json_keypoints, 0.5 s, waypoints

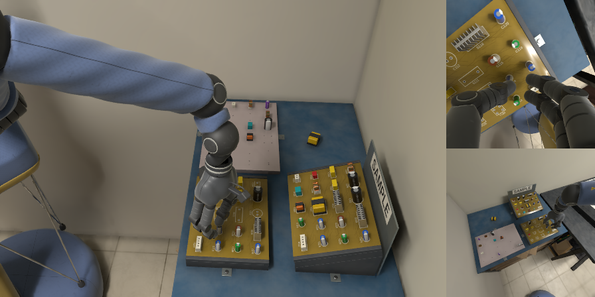R 290 -795 69, -8 0 -100, -100 -2 8, 14, tips 0 -19 177, 15 18 178, -15 17 178. Base. Camera -195 -1270 928, 55 50 -67, 68 -73 0
{"arm": {"points": [300.0, -795.2, 188.8, 306.8, -794.4, 67.8, 273.1, -795.3, 70.7], "thumb": [0.0, -19.1, 177.0], "index": [15.2, 17.5, 178.2], "middle": [-15.2, 17.0, 178.2]}, "base": [0.0, 0.0, 0.000]}

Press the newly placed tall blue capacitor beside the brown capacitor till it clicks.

{"arm": {"points": [311.4, -794.3, 172.3, 318.3, -793.6, 51.3, 284.0, -794.5, 54.2], "thumb": [0.0, -18.4, 177.0], "index": [15.2, 17.6, 178.2], "middle": [-15.2, 16.9, 178.2]}}
